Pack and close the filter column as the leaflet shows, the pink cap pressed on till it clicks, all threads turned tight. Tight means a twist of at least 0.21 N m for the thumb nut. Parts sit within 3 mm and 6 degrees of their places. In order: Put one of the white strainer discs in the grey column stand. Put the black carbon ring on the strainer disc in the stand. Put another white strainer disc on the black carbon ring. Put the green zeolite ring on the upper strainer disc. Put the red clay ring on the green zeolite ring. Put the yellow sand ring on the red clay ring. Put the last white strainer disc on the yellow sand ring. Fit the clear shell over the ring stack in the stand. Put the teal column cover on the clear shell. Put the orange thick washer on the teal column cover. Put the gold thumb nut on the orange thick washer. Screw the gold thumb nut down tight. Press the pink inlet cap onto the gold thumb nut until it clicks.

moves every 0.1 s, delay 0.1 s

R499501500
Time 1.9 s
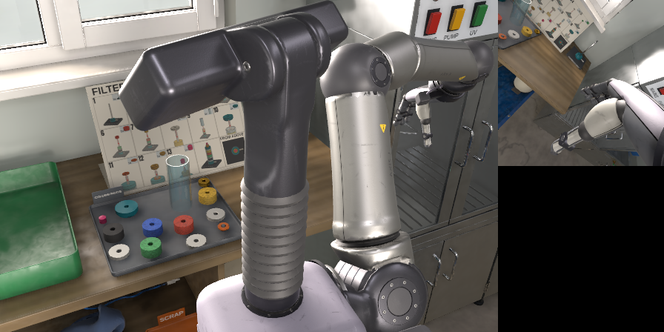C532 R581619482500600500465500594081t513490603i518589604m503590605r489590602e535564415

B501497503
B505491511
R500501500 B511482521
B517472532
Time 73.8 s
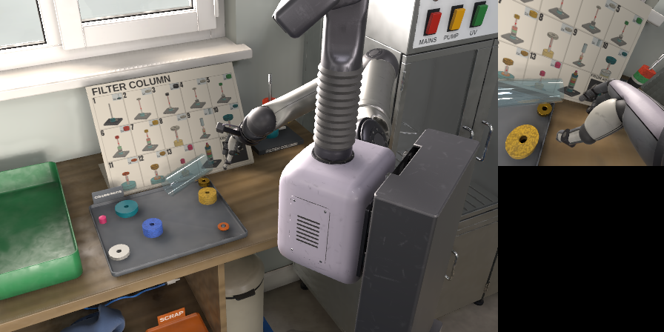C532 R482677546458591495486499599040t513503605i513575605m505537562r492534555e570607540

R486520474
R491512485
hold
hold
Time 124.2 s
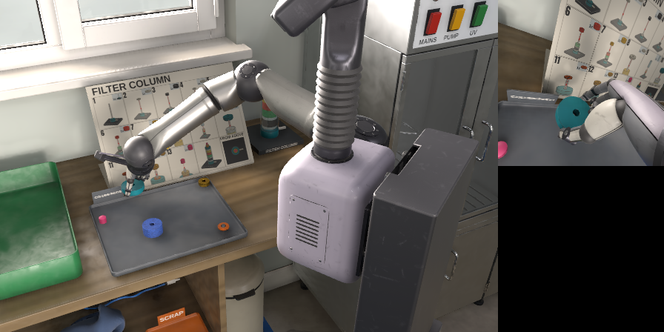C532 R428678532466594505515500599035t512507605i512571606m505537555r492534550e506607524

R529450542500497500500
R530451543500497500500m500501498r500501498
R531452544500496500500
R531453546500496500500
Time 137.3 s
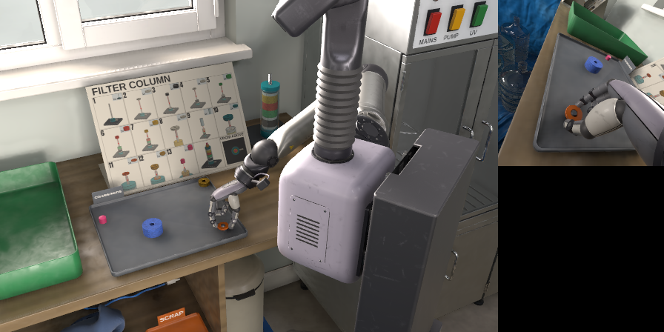C532 R484694506496594466400497505014t513520605i513557605m505537558r492534553e571619541

R500462523500507500500m500500498
R501455537500512500500
R503453547500516500500t500505499r500501499
R505454554500519500500
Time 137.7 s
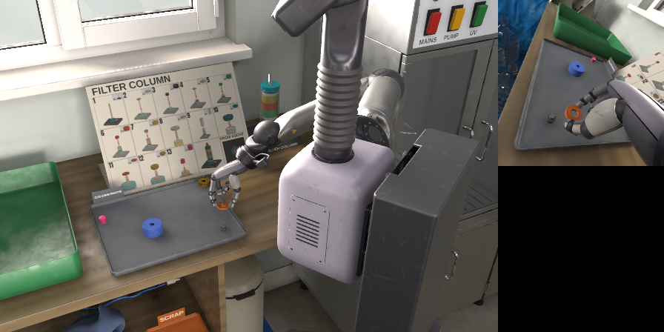C532 R484679518491594467402497519014t513521605i513557605m505537557r492534551e583623537

R507457558500522500500
R508459560500524500500
R510462561500525500500
R511464560500525499500
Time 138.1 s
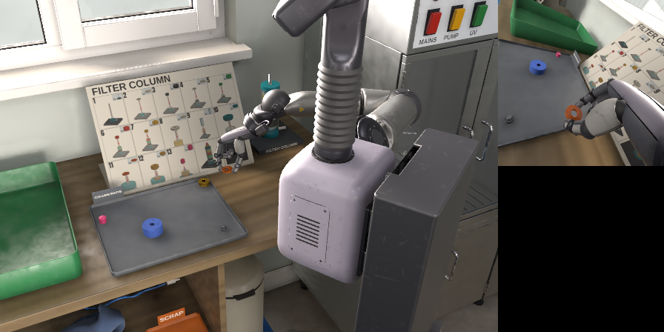C532 R488665538482594470410497544014t513521605i513557605m505537557r492535550e590632532

R512467559500526499500
R512469558500526499500
R513470558500526500500
R514472558501526500500
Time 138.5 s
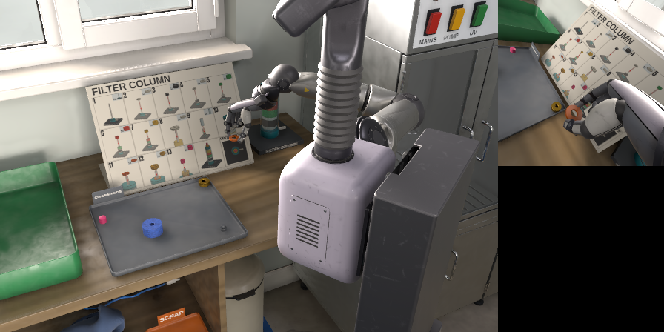C532 R492656555476594475424498565014t513521605i513557605m505537557r492535550e591633532

R516473558501526500500
R517475559501526500500
R519476560500525500500
R520478562500525500500
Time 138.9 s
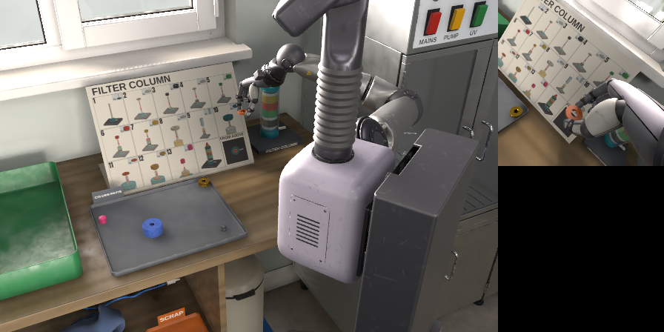C532 R498647574470594483446498584014t513521605i513557605m505537557r492535550e590630533

R522479564501525500500
R523481566501525500500
R525483567501524500500
R525488568501522500500
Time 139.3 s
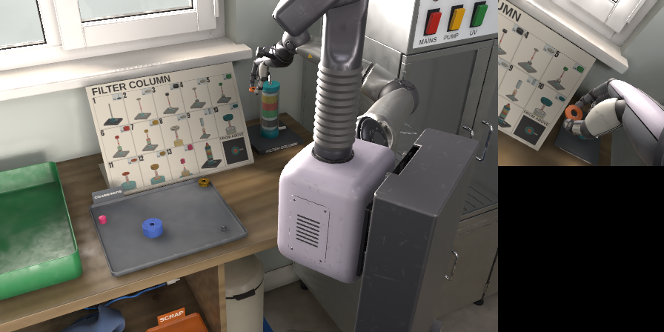C532 R506641596466594492471498596014t513521605i513557605m505537557r492535550e586624535

R525493568501520500500
R523499562501516499500
R518503552
R512505536501505499500
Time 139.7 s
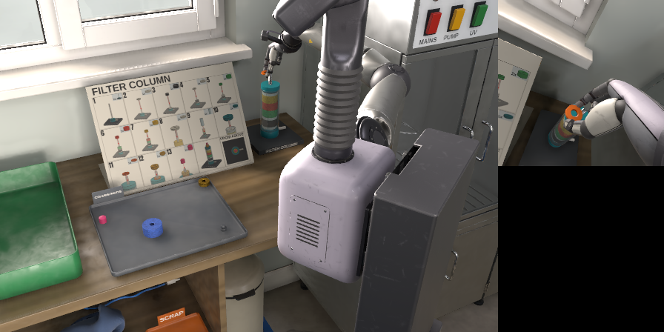C532 R514639616465594498489498599014t513521605i513557605m505537557r492535550e580616538

R506504520
hold
R500501502
hold
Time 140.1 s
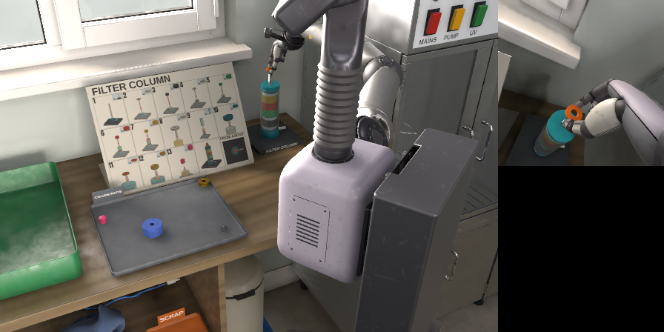C532 R516640622466594499491497600014t513521605i513557605m505537557r492535550e577613539

hold
R499505499
R499509498
R500513498
R500514499
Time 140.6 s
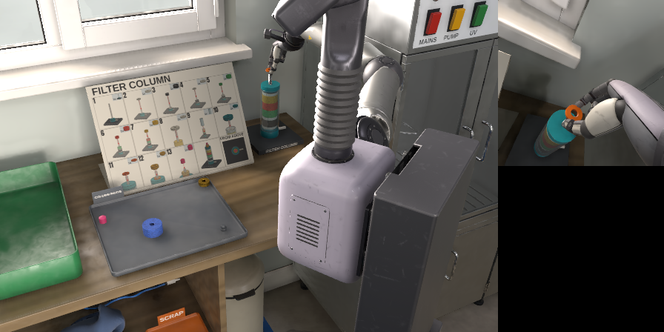C532 R516641622466594499491497600014t513521605i513557605m505537557r492535550e578614539

R500516499
R499517499
R499517499
R500514499
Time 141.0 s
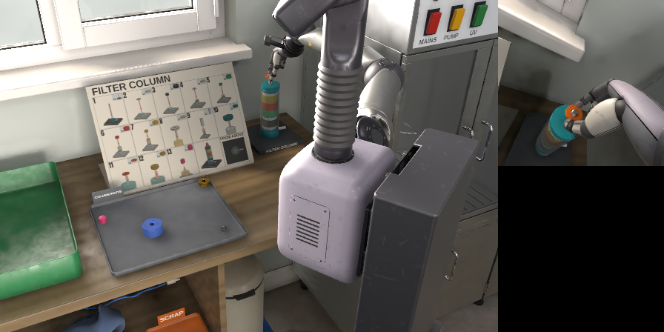C532 R516647622466594499491497600014t513521605i513557605m505537557r492535550e578616538

R500510499
hold
hold
hold
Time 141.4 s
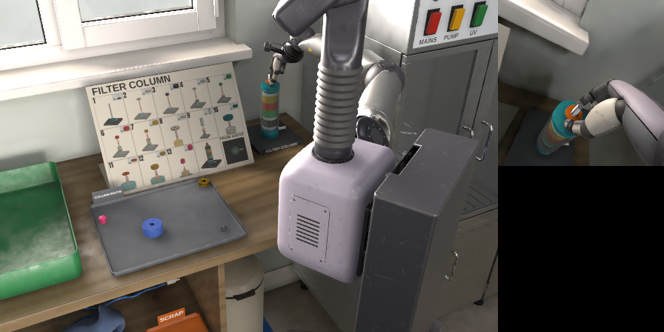C532 R516649621466594499491497600014t513521604i512557605m505537557r492535550e579616538

hold
Rt499503499i501496499
Rt499501500i500499500
Rt500499500i500501500
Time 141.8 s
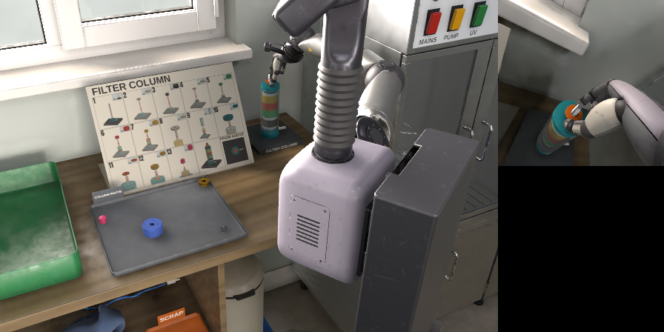C532 R516649621466594499491497600014t513521604i513558605m505537557r492535550e579616538

Rt500498500i500502500
Rt500496500i500503500
Rt500495500i500504500
Rt500492500i500505500m500500503r500499502
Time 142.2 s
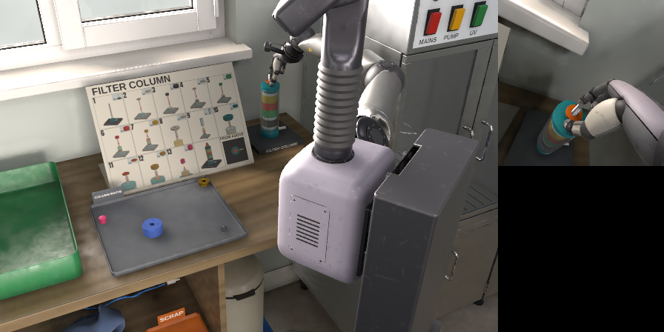C532 R516649622466594499491497600019t513518604i513562606m505537557r492535551e579616538

Rt499493500m500500504r500499503
Rt499493500m500500504r500499504
Rm500500503
R500499499r500500502
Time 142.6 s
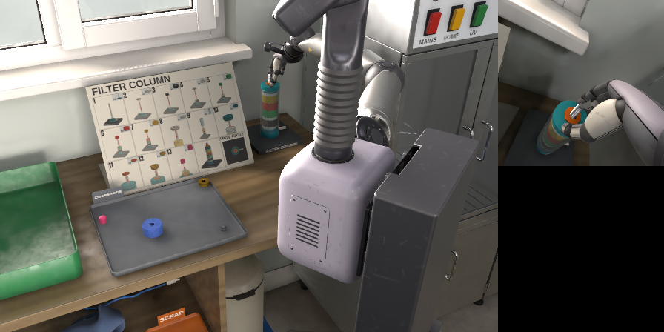C532 R516649621466594499491497600026t513512604i513565606m505537561r492534555e579616538

R503490499
R503479496t500501501m500500501
R495471487500501499500t500503500
R482470475500501497500
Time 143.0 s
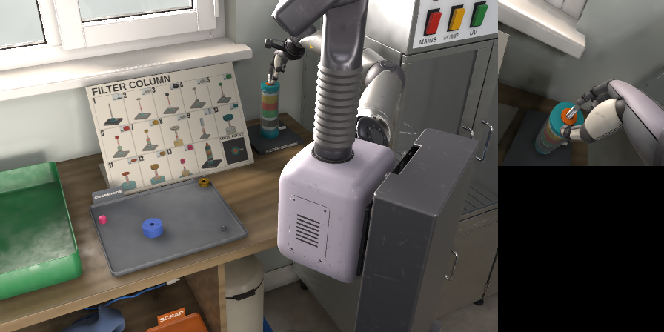C532 R516643620466594499491498600026t513512605i513565606m505537562r492534555e579616538

R467480462500502495500
R457493453500502493500t500501500
R453507447500503492500
R453516445500503492500
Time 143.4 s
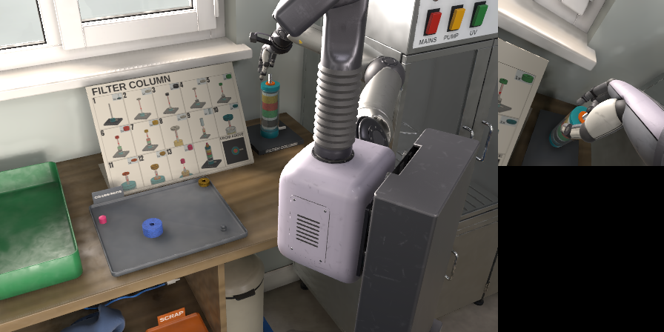C532 R504640608472596500493498600025t513514604i513565606m505537562r492534555e578613538

R455524445500503492500e480487504
R457529445500503491500e476486504
R460534445499503491500e469487505
R462537446499503491500e464484504
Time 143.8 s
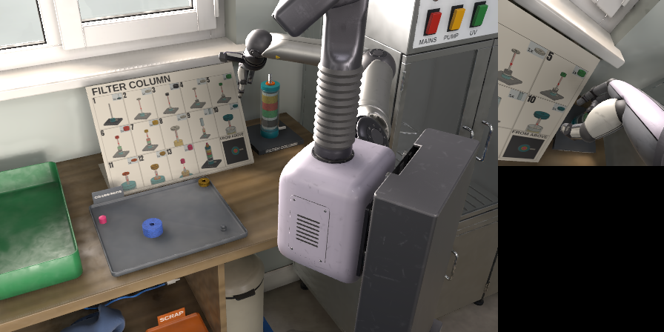C532 R490649591482598501497499600024t513514604i513565606m505537562r492534555e570608540

R464539446499503491500e460483502
R467542446500503491500e455486501
R469544447500503491500
R472546448500503492500
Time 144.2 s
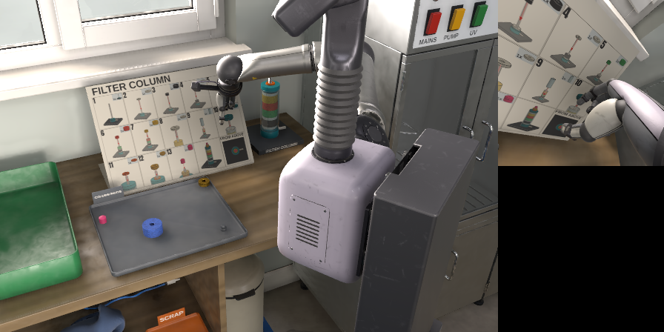C532 R477663572493600501501499600024t513514604i513565606m505537562r492534555e556603541

R474548449499503493500
R477548451499503494500
R481543459
R486534468500501498500
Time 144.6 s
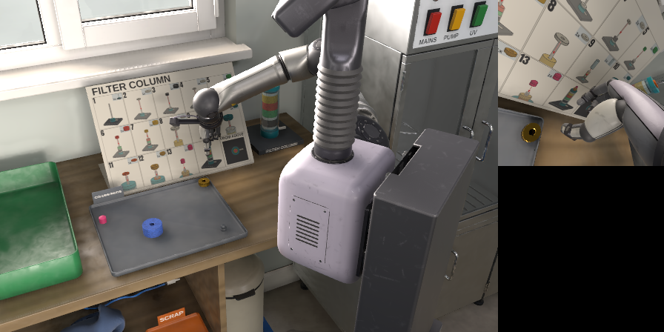C532 R470677559499600500504500600024t513514604i513565606m505537562r492534555e540603540

R492521481
R496511490
hold
hold
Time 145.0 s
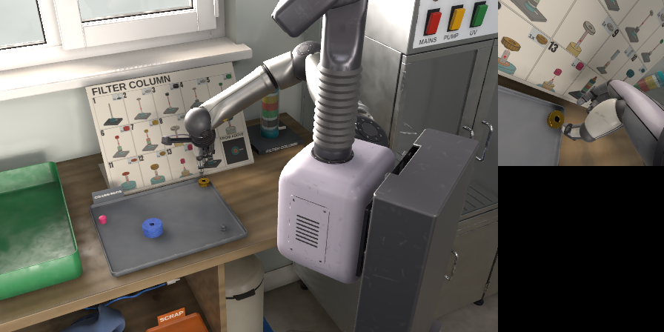C532 R468682554500600500504500600024t513514604i513565606m505537562r492534555e535605539

hold
R501512499
R501522499
R501529499
R500529499
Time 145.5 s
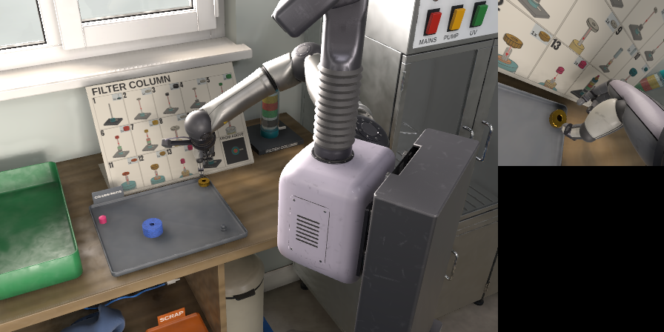C532 R468686554500600500504500600024t513514604i513565606m505537562r492534555e533607539

R500524499
R500519499
R500512500
hold
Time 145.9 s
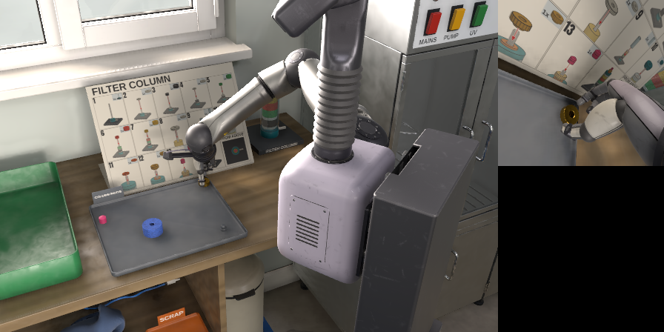C532 R468694554500600500504500600024t513514604i513565606m505537562r492534555e531610539

hold
hold
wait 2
R500502499t500505500i500495500
R500503499
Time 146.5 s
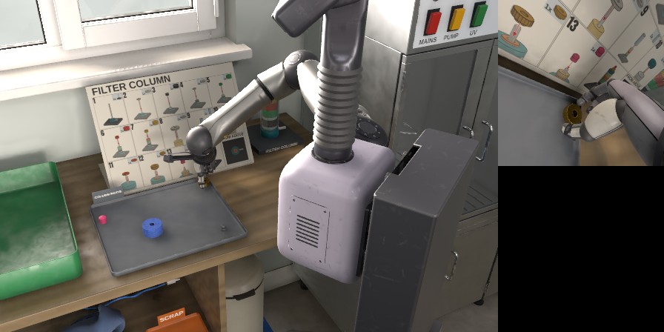C532 R468694554500600500504500600021t513516604i513562606m505537562r492534555e531610539

Ri500494500
Rt500504500i500496500
Rt500502499i500496499
Rt500506499i501492498m500500498r500500499
Rt500509498i501489497m500500497r500500497
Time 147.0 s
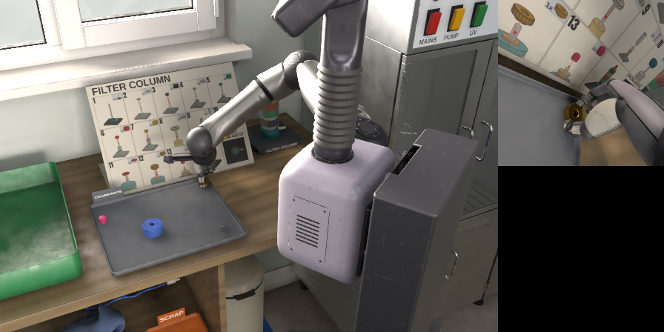C532 R468695554500600500504500600017t513518604i513560605m505537562r492534555e530610539

Ri501491498
Rt501510498i501491498m500500497
Rr500500498
Rm500500497r500500498
Rr500500498
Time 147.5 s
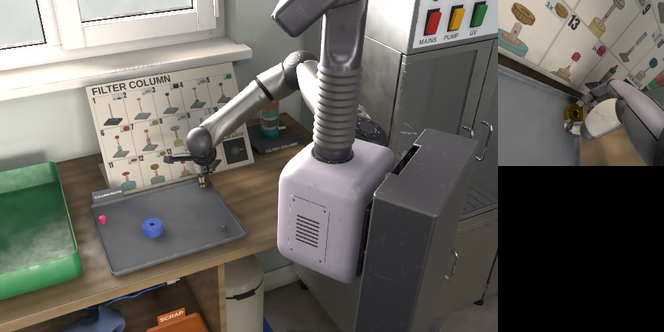C532 R468695554500600500504500600016t513519604i513558605m505537557r492534551e530610539

hold
Rm500500498r500500498
hold
R500499500
R501492502m500500498r500501498
R504482506e513493503
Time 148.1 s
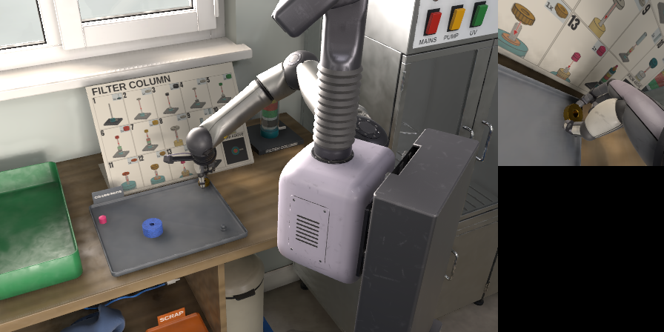C532 R468693554500600500504500600016t513519604i513558605m505537554r492534548e531610539

R511469515500502500500e524489505
R518458524500504500500e533486506
R525452533500506500500m500501499r500501500e540486506
R529450539500507500500
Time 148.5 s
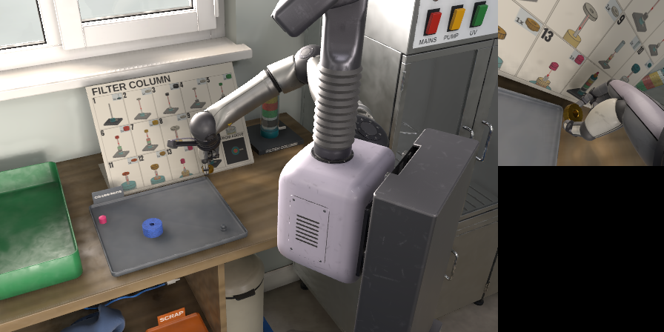C532 R474680562500600500509500600016t513519604i513558605m505537553r492535547e540606541

R532450542500508500500
R533451544500509500500
R533453545500510499500
R534454547500510499500
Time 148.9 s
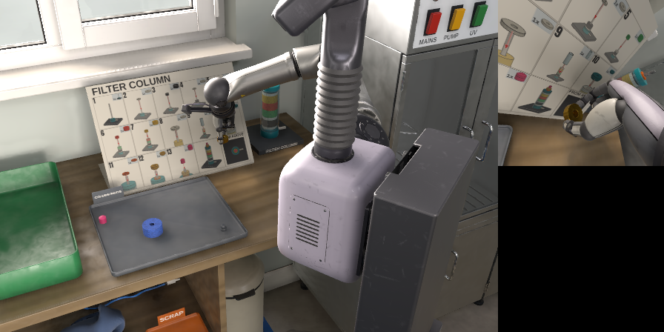C532 R485664576500600500518500598016t513519604i513558605m505538552r492536547e553603541

R534455547500511499500
R535456548500510500500
R535457549501510500500
R536459550501510500500
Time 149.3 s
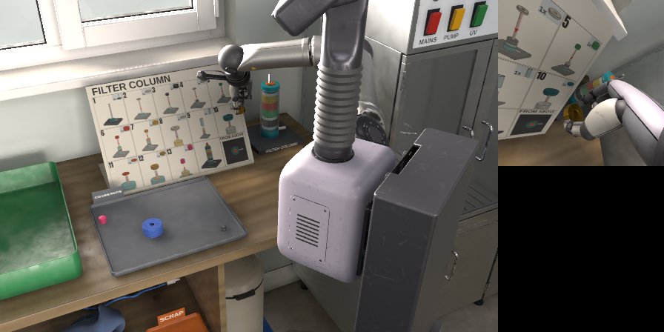C532 R496651590500600499528501596016t513519604i513558605m505538552r492536547e561602540

R536461551501510500500
R537464552500509500500
R538469553500508500500
R538475553501507500500
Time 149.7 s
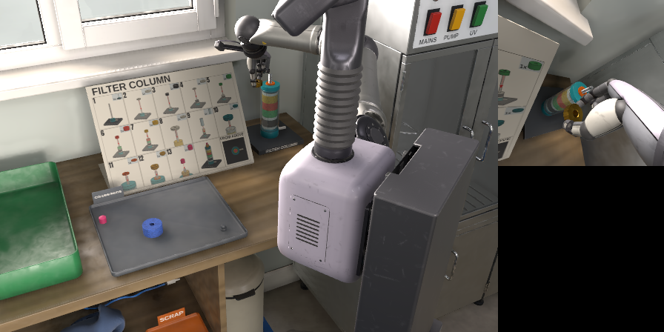C532 R508639607499600499538501592016t513519604i513558605m505538552r492536547e561600540

R533485547
R526494538
R516499523
R508501511501500499500
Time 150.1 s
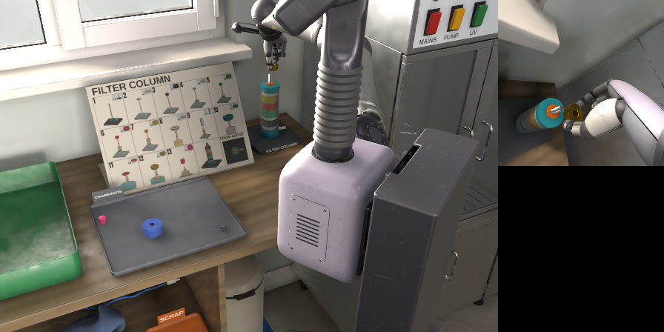C532 R518636620499600500542501591016t513519604i513558605m505538552r492536547e558600540

hold
hold
hold
R492499499
R487500499
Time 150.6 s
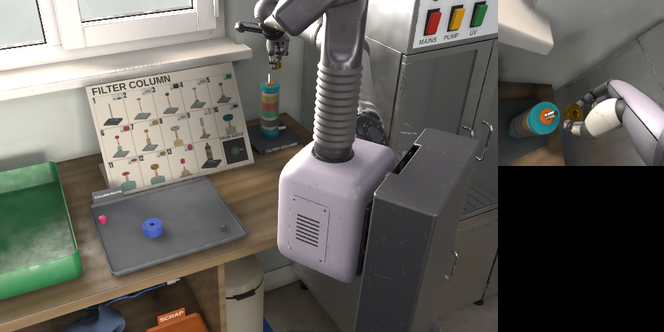C532 R519636621500600500542500591016t513519604i513558605m505538552r492536547e557600540

R485504499
R489510499
R495514500
R498515499
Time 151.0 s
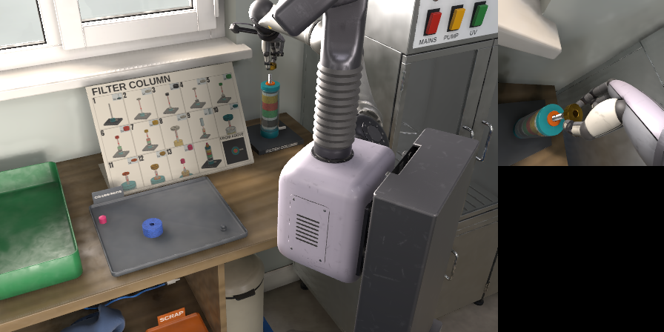C532 R515637621500600500542500591016t513519604i513558605m505538552r492536547e553601540

R499517499
R499517499
R500517499
R500514499
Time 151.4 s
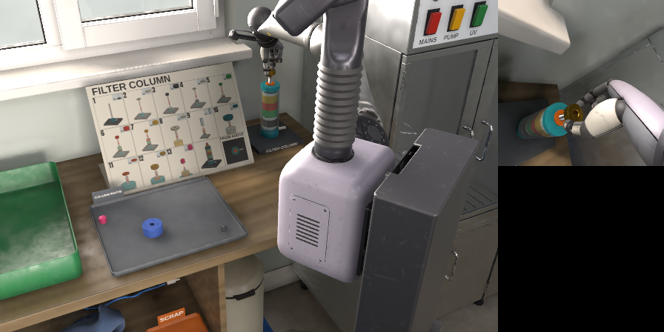C532 R515643622500600500542500591016t513519604i512559605m505538552r492536547e554602541

hold
R499505499
hold
hold
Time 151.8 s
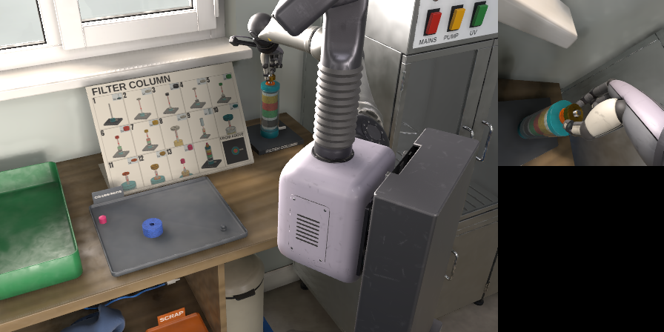C532 R515646622500600500542500591016t513519604i512559605m505538552r492536547e554603541

hold
Rt500505499i501495499
Rt501500500i500499500
Rt500498500i500501500
Rt500497500i500502500
Rt500497500i500503500
hold
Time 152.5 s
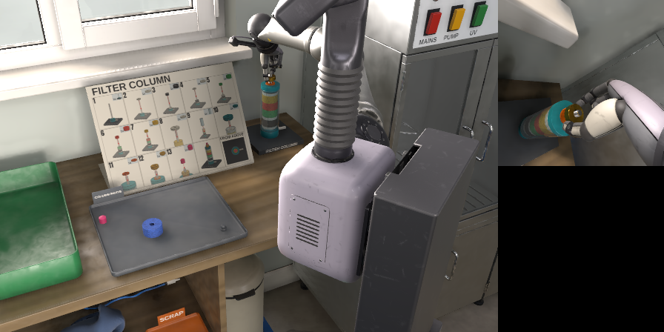C532 R515646621500600500542500591021t513516604i512562605m505538552r492536547e554603541

Rm500500502r500500501
Rt500499500i500501500m500499505r500499504
R498500500m500498506r500499504
R492500502m500499506r500499505
R489501499t500499500m500500505r500499504
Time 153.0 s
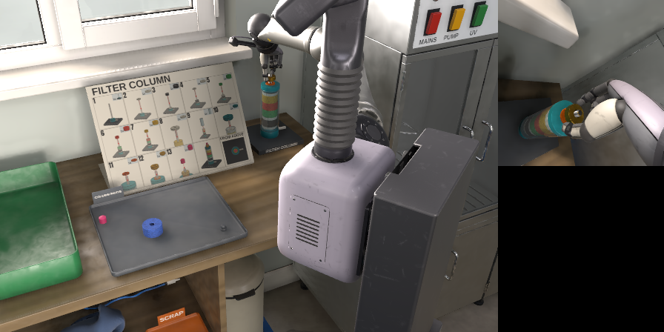C532 R514646622500600500542500591022t513515604i512563605m505536559r492534552e553603541

R490503491r500499504
R497503486
R506502486m500500501
R512501489
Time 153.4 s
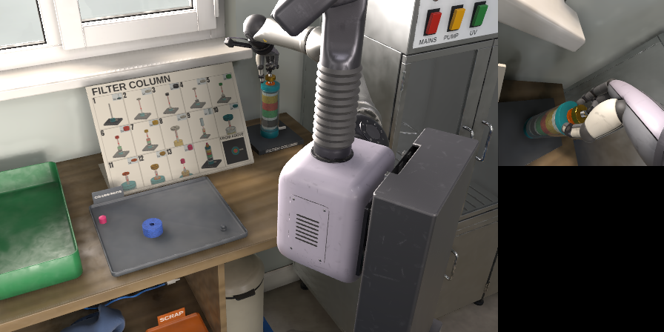C532 R512646620500600501541500591024t512515604i513567606m505536562r492533555e554603541

R514501488i500495500
R512501486i499492499
R508501484i500490499
R507501487i500488499
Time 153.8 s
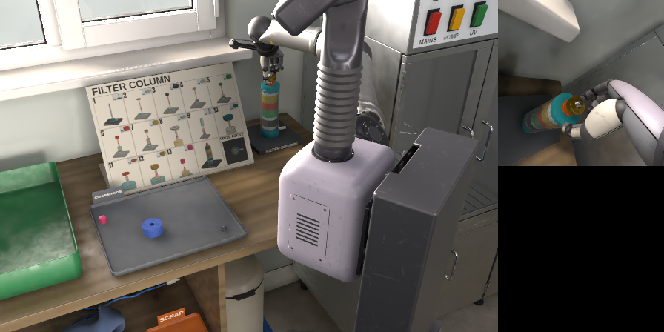C532 R516646617500600501542500591027t512514604i512571605m505536562r492533555e561603541

R510500494i501488499
R512500507i502488499
R511501523
R506501530i500501501
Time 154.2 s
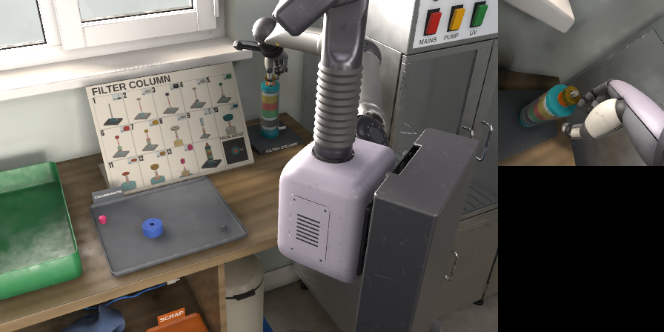C532 R520646617500600500542500591020t512514604i513558604m505536562r492533555e563604540

R497501526i499505501
R489500516i499505501
R485500508i500503500
R483500507i500502500
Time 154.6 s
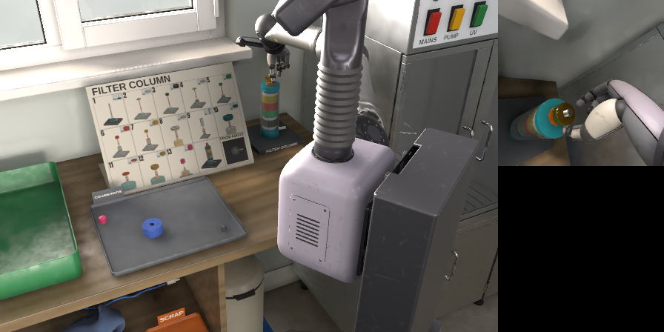C532 R519646624500600500542500591026t508511604i512563605m505536562r492534555e554604541

R483501509t507505501
R486501511t509508501
R491501513t510512500
R492501510t506513499
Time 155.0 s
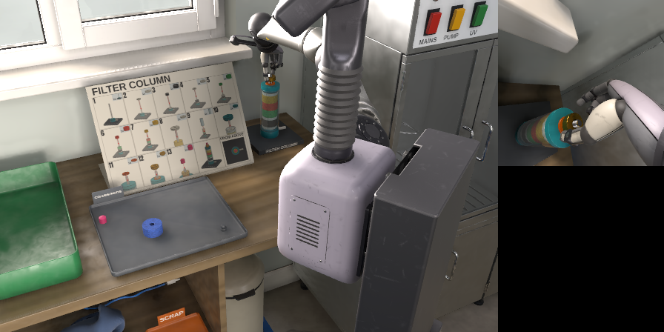C532 R514646626500600500541500591030t513508605i512564605m505536562r492533555e546605541

R489501503t502511499
R486500489t499505500
R487500474t497498500
R495500468t496495500
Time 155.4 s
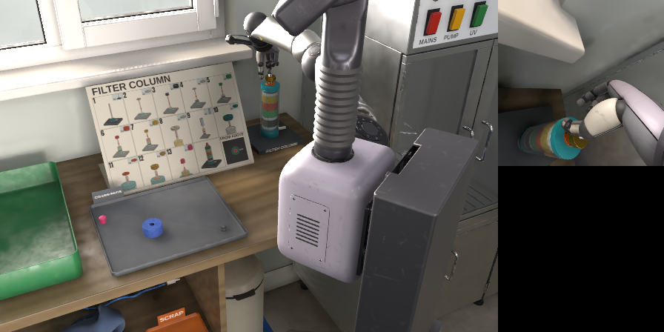C532 R510647626500600500542500591018t516519604i512564605m505536562r492534555e544605541

R504500472
R511500482
R514501489
R516501492
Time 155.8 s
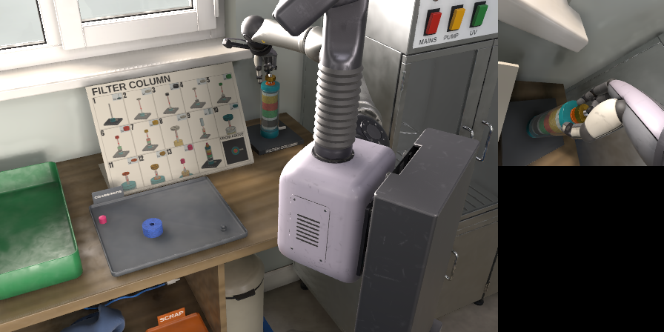C532 R511646619500600501541499591024t513515604i514567606m505536562r492534555e554602541

R517501489i499495500e522505501
R514501486
R508501485i499489499
R507500488i499487499
